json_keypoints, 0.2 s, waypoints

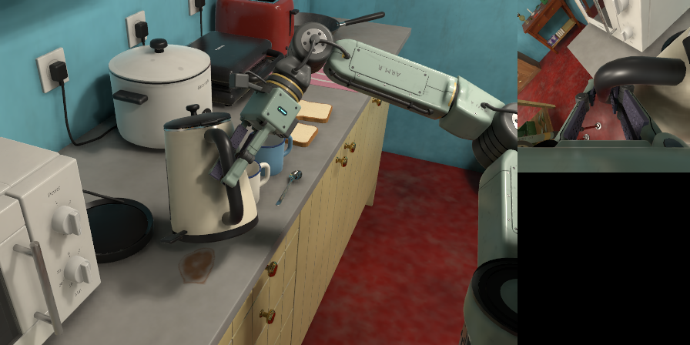R 662 -95 224, 24 75 -62, 72 -57 -41, 22. Camera 345 530 681, 33 -77 -54, -92 -40 2
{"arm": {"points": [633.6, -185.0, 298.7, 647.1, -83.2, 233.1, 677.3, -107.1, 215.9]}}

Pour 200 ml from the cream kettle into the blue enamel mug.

{"arm": {"points": [643.5, -185.9, 307.5, 678.9, -89.3, 244.9, 690.2, -102.6, 234.1]}}
